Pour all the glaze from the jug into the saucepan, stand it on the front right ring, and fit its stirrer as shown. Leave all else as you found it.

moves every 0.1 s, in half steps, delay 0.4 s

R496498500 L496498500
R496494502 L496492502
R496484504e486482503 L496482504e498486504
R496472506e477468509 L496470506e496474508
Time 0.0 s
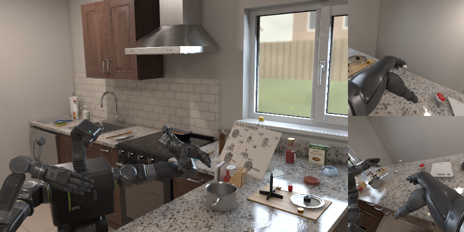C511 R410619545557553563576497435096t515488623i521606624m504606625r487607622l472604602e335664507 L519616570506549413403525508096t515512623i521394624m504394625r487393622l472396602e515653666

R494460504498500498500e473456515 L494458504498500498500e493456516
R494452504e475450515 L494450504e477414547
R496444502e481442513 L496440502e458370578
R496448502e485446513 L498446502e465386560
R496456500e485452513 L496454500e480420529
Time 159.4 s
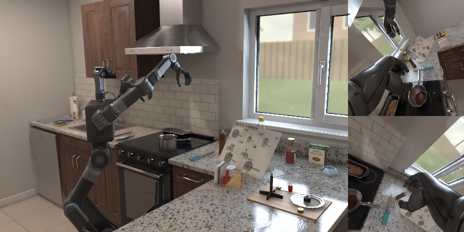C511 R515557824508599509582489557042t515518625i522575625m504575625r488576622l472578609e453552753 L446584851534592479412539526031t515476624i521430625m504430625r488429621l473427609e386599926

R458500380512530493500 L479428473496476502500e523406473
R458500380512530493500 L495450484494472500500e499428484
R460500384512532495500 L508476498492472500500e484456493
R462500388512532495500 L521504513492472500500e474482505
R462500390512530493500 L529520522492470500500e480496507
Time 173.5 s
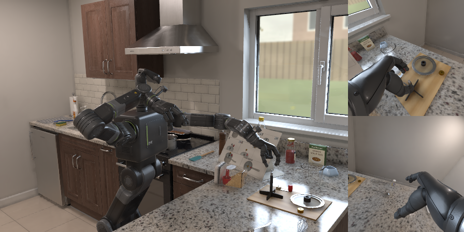C511 R504579596546588490553464423096t515488623i524605624m506606625r490540566l478539559e416569566 L620641640514591460406500467044t515483624i524424625m506424625r490460566l478461560e570604728

hold
hold
hold
L500518500t500497500i500503500m500502500
L500538500t500494500i500505500m500505500
L498546502i500505500
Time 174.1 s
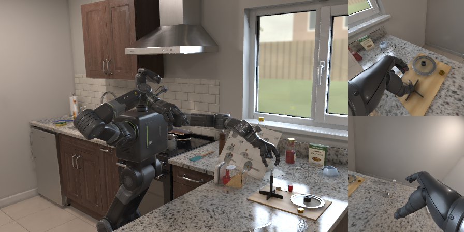C511 R504579596546588491553464423096t515488623i524605624m506606625r490540566l478539559e416569566 L620641640514591460406500467044t515483624i524424625m506424625r490460566l478461560e570604728

L500540502t500496500i500505500m500505500
L498540502t500496500i500505500m500505500
L500538502i500505500m500505500e498512500
L498536502t500496500i500505500m500505500
L500532502t500496500i500505500m500505500
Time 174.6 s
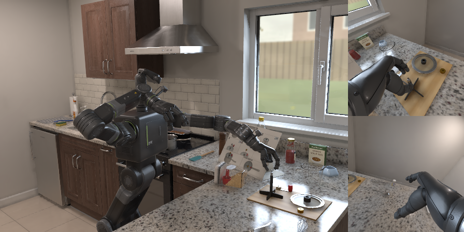C511 R504579596546588491553464423096t515488623i524605624m506606625r490540566l478539559e416569566 L620647640514591460406500467035t515478624i524428625m506428625r490460566l478461560e570608728

L498520502t500496500i500505500m500505500
Lt500496500i500505500m500505500
Lt500496500i500505500m500505500
Lt499496500i500505500m500505500
Lt499496500i500505500m500505500
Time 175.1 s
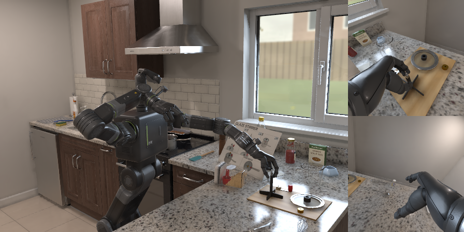C511 R504579596546588491553464423096t515488623i524605624m506606625r490540566l478539559e416569566 L620658640514591460406500467022t515473624i524436625m506436625r490460566l478461560e569612728

Lt500496500i500506500m500505500
Lt500500499i500506500m500500499
Lt500495499i499502499m500502499r500500499
Lt501490497i499502498m500503498r500500497l501500498
Lt501492498i499500498
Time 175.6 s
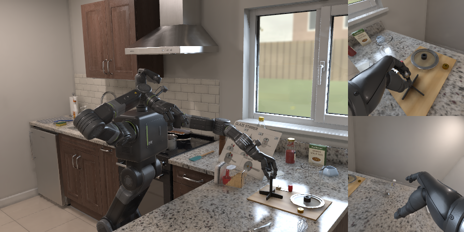C511 R504579596546588491553464423096t515488623i524605624m506606625r490540566l478539559e416569566 L620659640514591460406500467010t515468625i524443626m506443626r490460566l478461560e569612728

Li499502499r500500497l501500497
Li499503499r500500497
Lr500500497l501500497
hold
Lr500499498l500499498
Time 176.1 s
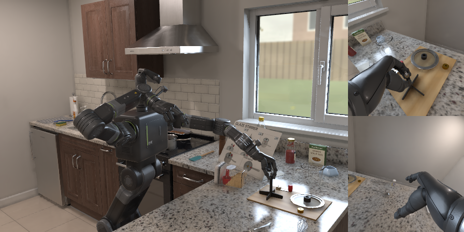C511 R504579596546588491553464423096t515488623i524605624m506606625r490540566l478539559e416569566 L620659640514591460406500467007t515466624i524444625m507444625r490460564l479461558e569612728

hold
L498498502r500499498l500499499
Lr500499498l500499499
hold
Lr500499499l500499499
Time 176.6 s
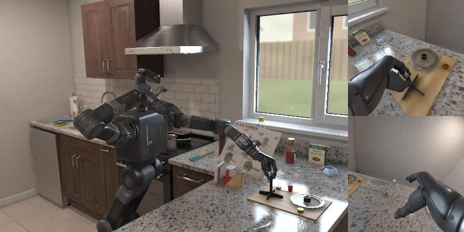C511 R504579596546588491553464423096t515488623i524605624m506606625r490540566l478539559e416569566 L620659640514591460406500467007t515466624i523444626m507444625r490460560l479461555e569612728

Lt500493498
Li499504498r499499499l500500499
hold
Lm499504499
Lt501492498i500504499r500499499
L500494502
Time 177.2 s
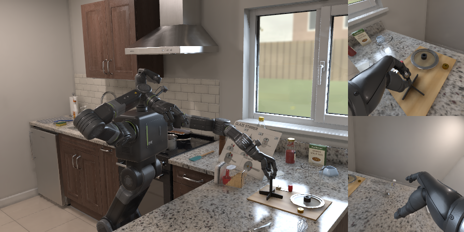C511 R504579596546588491553464423096t515488623i524605624m506606625r490540566l478539559e416569566 L620659640514591460406500467007t515466624i523444625m507444625r490458558l478459553e569612728

L500482502m500504498l500499499
L498464502
L498446504
L493432510
L485418527500504500500e506460532
L472410543500508500500e505458554
L463406554500512500500e502460566
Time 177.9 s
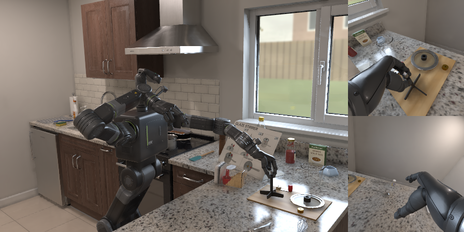C511 R504579596546588491553464423096t515488623i524605624m506606625r490540566l478539559e416569566 L620656640514591460406500467006t515466624i524445625m506444625r490457557l478458551e569611728

L457408558500512502500e500462568
Re502504500 L449414561500512502500e496464568
L441422559500512502500e495472564
L431418556500510500500e491468560
L423436554502508500500e489474553
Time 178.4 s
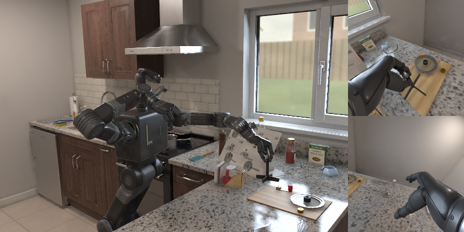C511 R504579596546588491553464423096t515488623i524605624m506606625r490540566l478539559e415568566 L615636647513591459404501471006t515466624i524445625m506444625r490457556l478458551e570602737

L417438552500508500500e487474549
L411446551500508502500e486474543
L409444551500508502500
L411444549500508502500
L415446548502508502500
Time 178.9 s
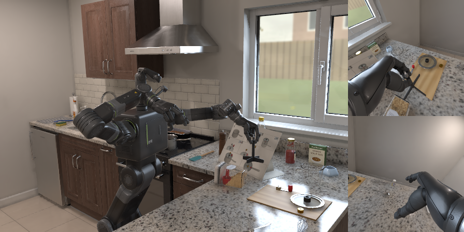C511 R504579596546588490553464423096t515488623i524605624m506606625r490540566l478539559e415568566 L600616662509590458402501480006t515466624i524445625m506444625r490457556l478458551e569594753

L426452542502508502500
L440462533e489474519
L457474524500504502500e487472517
L477484511
L492494504
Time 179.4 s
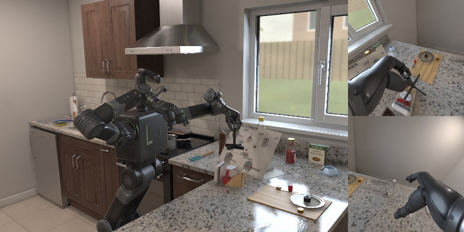C511 R504579596546588490553464423096t515488623i524605624m506606625r490540566l478539559e416569566 L577602674506590458401500486006t515466624i524445625m506444625r490457556l478458551e565588763

hold
hold
hold
hold
L500498500
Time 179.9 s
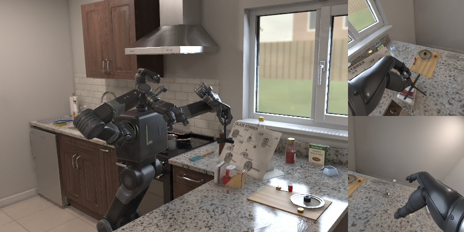C511 R504579596546588490553464423096t515488623i524605624m506606625r490540566l478539559e416569566 L568596680504591458401500489006t515466624i524445625m506444625r490457556l478458551e563583767

L500498498
hold
hold
hold
hold
hold
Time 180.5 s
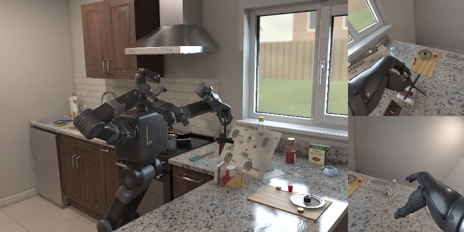C511 R504579596546588490553464423096t515488623i524605624m506606625r490540566l478539559e416569566 L568597679504591458401500489006t515466624i524445625m506444625r490457556l478458551e563583766

hold
hold
hold
hold
hold
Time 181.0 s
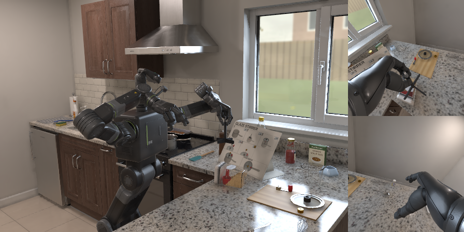C511 R504579596546588490553464423096t515488623i524605624m506606625r490540566l478539559e416569566 L568597679504591458401500489006t515466624i524445625m506444625r490457556l478458551e563583766

hold
hold
B500502504
B502506516
B504511534
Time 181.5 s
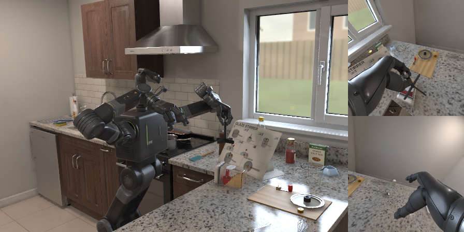C511 R504579596546588490553464423096t515488623i524605624m506606625r490540566l478539559e416569566 L568597679504591458401500489006t515466624i524445625m506444625r490457556l478458551e563583766

B506517550
B508521562
B509524567
Lt500492498i498505499r500500499 B508524567
B507522564
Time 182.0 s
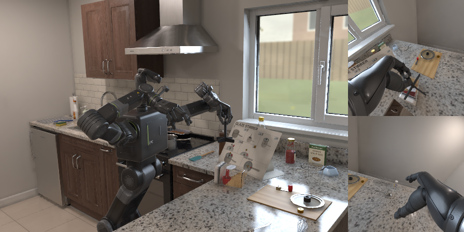C511 R509579599546588493556464425096t515488623i524605624m506606625r490540566l478539559e423569565 L569596685506591458401500485006t515466624i524445625m506444625r490457556l478458551e561583772

B506518553
B505513538
L494496494 B503507521
B502503512
B504505517
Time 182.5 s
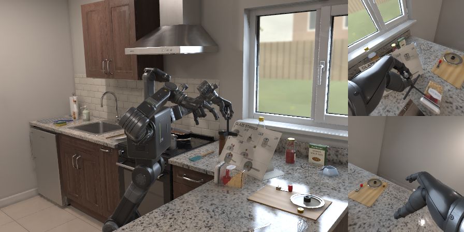C511 R540579623546589503572464441096t515488623i524605624m506606625r490540566l478539559e462569569 L578597721515591460407499462007t515466624i524445626m506444625r490457556l478458551e548583803

B508510534
B512515551
B515518562
B516520567
B516520568
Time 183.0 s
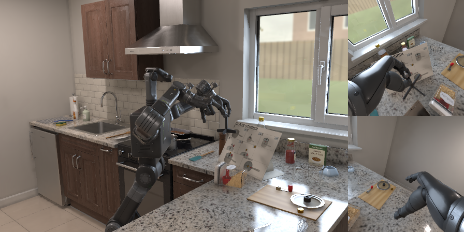C511 R548579633546588508577464448096t515488623i524605624m506606625r490540566l478539559e477569573 L577596734519591462411500454007t514466624i523445626m506444625r490457556l478458551e542583813

B514518562
B511514549
B508509533
B504504515
hold
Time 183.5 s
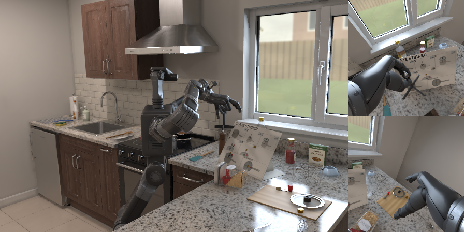C511 R571579661543589517587464466096t515488623i524605624m506606625r490540566l478539559e514569586 L578597766527591467424499436007t514466624i523445626m506444625r490457556l478458551e524583835

hold
hold
hold
hold
hold
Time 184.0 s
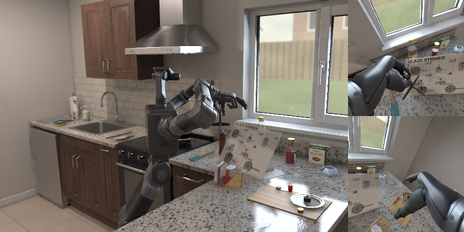C511 R579579675541588522590464475096t515488623i524605624m506606625r490540566l478539559e530569595 L574597780530590470431499428007t514466624i523445626m506444625r490457556l478458551e515583843

hold
hold
hold
hold
hold
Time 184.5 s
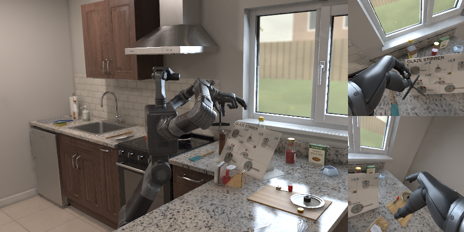C511 R579579674541588522590464475096t515488623i524605624m506606625r490540566l478539559e530569594 L574597779530591470431500428007t514466624i523445626m506444625r490457556l478458551e515583843

Lt502492498i499505498m500503499
hold
hold
hold
hold
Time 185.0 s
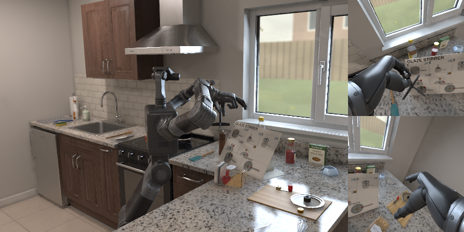C511 R579579674541588522590464475096t515488623i524605624m506606625r490540566l478539559e530569595 L574597779530591470430500428007t514466624i523445626m506444625r490457556l478458551e515583843

hold
hold
hold
hold
hold
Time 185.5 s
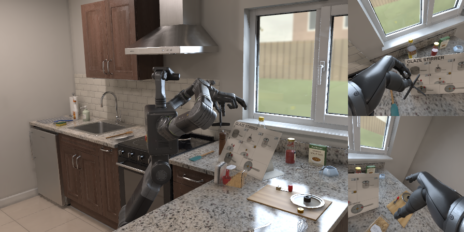C511 R579579674541588522590464475096t515488623i524605624m506606625r490540566l478539559e530569595 L574597779530591470430500428007t515466624i523445626m506444625r490457556l478458551e515583843

hold
hold
hold
hold
hold
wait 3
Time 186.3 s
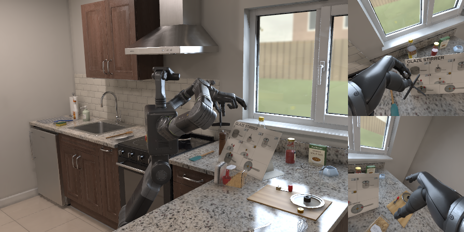C511 R579579674541588522590464475096t515488623i524605624m506606625r490540566l478539559e530569595 L574597779530591470430500428007t515466624i523445626m506444625r490457556l478458551e515583843

hold
hold
hold
hold
hold
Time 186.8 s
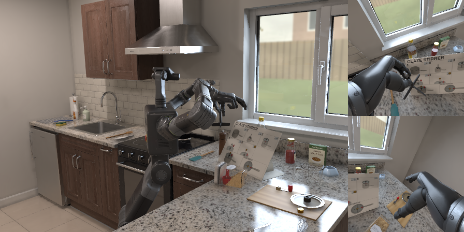C511 R579579674541588522590464475096t515488623i524605624m506606625r490540566l478539559e530569595 L574597779530591470430500428007t515466624i523445626m506444625r490457556l478458551e515583843

hold
hold
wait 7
R517518487502506502500t500505501i500499500m500499500
R537538474504512502500t500511501i500493501m500493500
R556556461508518504500t500516501i500488501m500488500
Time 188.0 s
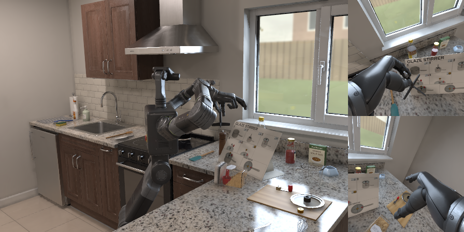C511 R579579674541588522590464475096t515488623i524605624m506606625r490540566l478539559e530569595 L574597779530591470430500428007t515466624i523445626m506444625r490457556l478458551e515583843

R567566453508522504500t500513500m500488500
R573572450510524505500t500507500i500496498m500488500
R573574450510524505500t500506500i500494499m500489500
R575574450510524505500i500497499m500495500
R573574450508526504500i500495500m500496500e504522496
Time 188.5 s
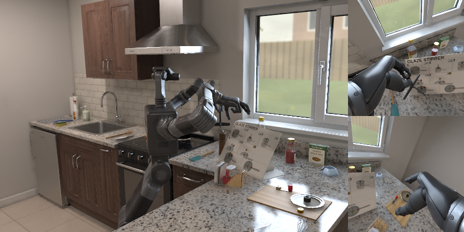C511 R585586670541589521589467467084t515499624i523596627m506600625r490540566l478539559e530574593 L574597779530591470430500428007t515466624i523445626m506444625r490457556l478458551e515583843

R575574448508526504500t500502500i500499500m500499500
R573572450508524504500t500508500i500496501m500496500r500500498l501500499
R575576450510524505500t500501500i500499500m500499500r500500499l501500500
R573572450510526505500t500498500i500498500
R573572450508526504500m500501500r500500501l500500501
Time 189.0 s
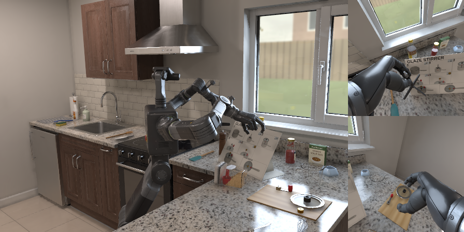C511 R604605657541589520581475447063t515509624i523588625m506586625r490540566l478539559e531583590 L574597779530591470430500428007t515466624i523445626m506444625r490457556l478458551e515583843

R573572450508524504500
R573574452508524504500
R575572450510526505500e539510526
R575572450510526505500e544510532
R575570450510526505500e544516534
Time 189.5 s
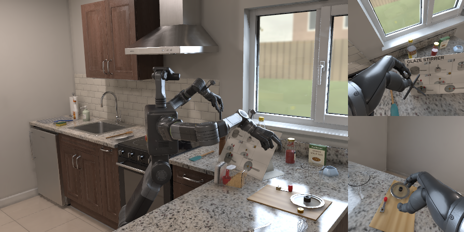C511 R623625643541590518568483429059t515510624i523585626m506584625r490540566l479539559e536589592 L574597779530591470431500428007t515466624i523445626m506444625r490457556l478458551e515583843

R573572452508524504500e552522543
R571572454508524502500
R564574457508522502500
R554574465508518502500
R533566480504512502500
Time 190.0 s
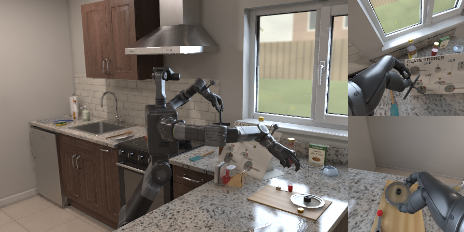C511 R643644630539590516551493415060t515509624i523585626m506584625r490540566l479539560e546592599 L574597779530591470431500428007t515466624i523445626m506444625r490457556l478458551e515583843

R512554495
R500530502
R498508502500500498500
R498496502
hold
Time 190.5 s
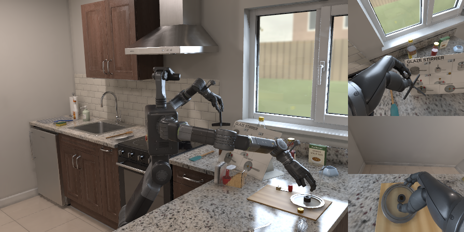C511 R658664620539591515537500407060t515509624i523585626m506584625r490540566l479539560e557601610 L575597779530591470430500428007t515466624i523445626m506444625r490457556l478458551e515583843

hold
hold
hold
R496496502
hold
hold
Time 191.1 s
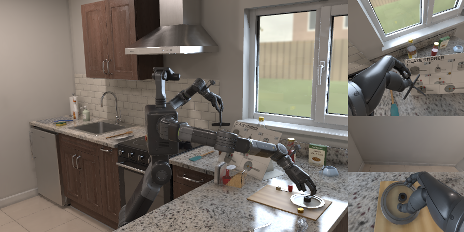C511 R658668620539591515536500407060t515509624i523585626m506584625r490540566l479539560e558603611 L575597779530591470431500428007t515466624i523445626m506444625r490457556l478458551e515583843

hold
hold
hold
hold
hold
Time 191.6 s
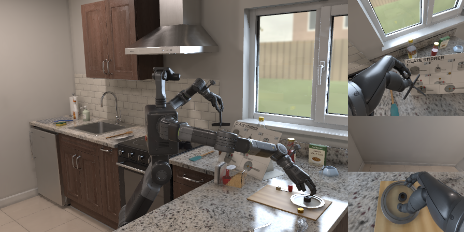C511 R658668620539591515536500407060t515509624i523585626m506584625r490540566l479539560e558603611 L574597779530591470430500428007t515466624i523445626m506444625r490457556l478458551e515583843

hold
hold
hold
Lt500492497m500502499
hold
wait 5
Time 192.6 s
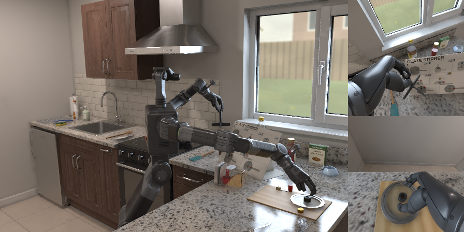C511 R658668620539591515536500407060t515509624i523585626m506584625r490540566l479539560e558603611 L575597779530591470430500428006t514466624i523445626m506443625r490457556l478458551e515583843

Lt502493499i499505498m500504499
hold
hold
hold
hold
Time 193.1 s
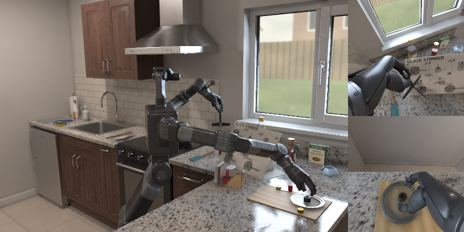C511 R658668620539591515536500407060t515509624i523585626m506584625r490540566l479539560e558603611 L575597779530591470430500428006t514466624i523445626m506443625r490457556l478458551e515583843

hold
Lt502492497
hold
hold
hold
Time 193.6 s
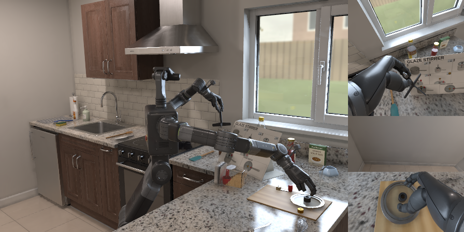C511 R658668620539591515536500407060t515509624i523585626m506584625r490540566l479539560e558603611 L575597779530591470430500428007t514466625i524446625m507444626r490457556l478458551e515583843

hold
hold
hold
hold
hold
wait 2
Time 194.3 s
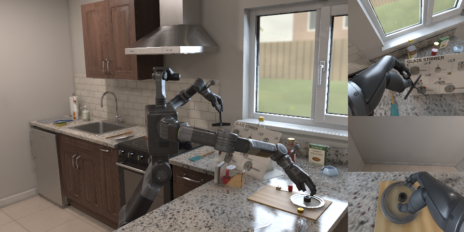C511 R658668620539591515536500407060t515509624i523585626m506584625r490540566l479539560e558603611 L575597779530591470430500428006t515466624i524445625m507444626r490457556l478458551e515583843

R500518500t500504500i500497500m500497500e506504508
R500538500t500505500i500496500m500495500e507512512
R498548500t500505500i500496500m500495500
R498544500t500504500i500495500m500495500
R498524500t500504500i500495500m500495500
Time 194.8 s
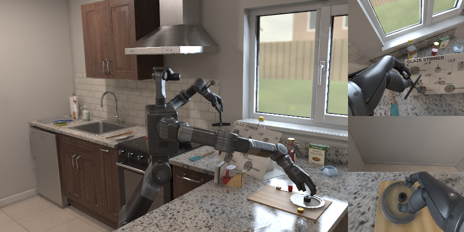C511 R658668620539591515536500407060t515510624i523584626m506584625r490540566l479539560e558603611 L575597779530591470430500428006t515466624i524445625m507444626r490457556l478458551e515583843

Rt500504500i500495500m500495500
R496502502t500504500i501495500m500496501
Rt500504500i501495500m500495500
Rt500504500i500494500m500495500
Rt500504500i500494500m500495500
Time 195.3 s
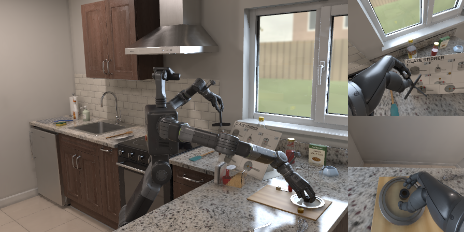C511 R658678620539591515536500407046t515516624i523577626m507577625r490540566l479539560e559607614 L574597779530591470430500428006t515466624i524445625m507444626r490457556l478458551e515583843

Rt500504500i500494500m499496500
Rt500504500i500494500m499496501
Rt499504500i500499500m499496501
Rt499504500m500496500
Rt500499500m500495500
